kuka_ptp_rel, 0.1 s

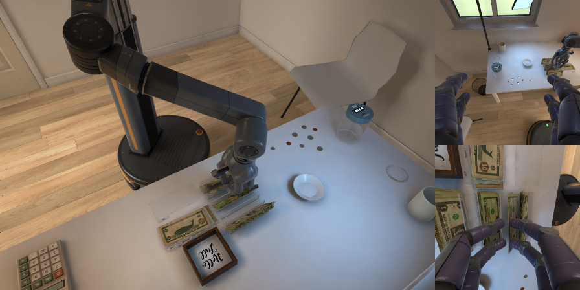R joints 32 62 -50 75 80 -78 -131, 544 -539 85, -15 15 -98, -70 68 21, 7, tips 22 -14 175, 22 13 175, -22 13 175, -22 -12 175. L joints 32 32 -22 126 58 -85 89, 660 71 520, 48 -58 -66, -78 -63 -1, 151, tips 22 88 176, 22 -88 176, -22 -88 176, -22 88 176. Torso joints 797. Camera 618 -1035 836, -16 64 -75, 97 25 1

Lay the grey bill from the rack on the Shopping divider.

R: GRIP(10.6)
